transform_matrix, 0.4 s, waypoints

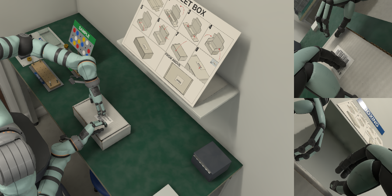R 411 -85 96, 88 -4 -47, 47 -2 88, 15, tips 13 25 104, 18 53 106, 4 53 105. L 452 28 84, 1 8 -100, 8 99 8, 67, tips 13 1 105, 18 -74 105, 3 -83 105. Base. Camera 11 -763 1216, 45 47 -76, 77 -63 6
right matrix: 0.044 0.471 0.881 0.411 0.999 -0.018 -0.040 -0.085 -0.003 0.882 -0.471 0.096; gripper: 0.015; thumb: 0.013 0.025 0.104; index: 0.018 0.053 0.106; middle: 0.004 0.053 0.105
left matrix: -0.997 0.079 0.006 0.452 0.079 0.994 0.078 0.028 0.000 0.079 -0.997 0.084; gripper: 0.067; thumb: 0.013 0.001 0.105; index: 0.018 -0.074 0.105; middle: 0.003 -0.083 0.105
base: 0.000 0.000 0.000

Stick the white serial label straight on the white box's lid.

right matrix: 0.045 0.468 0.882 0.399 0.999 -0.018 -0.041 -0.110 -0.003 0.883 -0.469 0.087; gripper: 0.014; thumb: 0.012 0.025 0.105
left matrix: -0.997 0.074 0.004 0.450 0.074 0.994 0.086 0.037 0.002 0.086 -0.996 0.079; gripper: 0.068; thumb: 0.013 0.000 0.105; index: 0.018 -0.078 0.105; middle: 0.003 -0.080 0.105
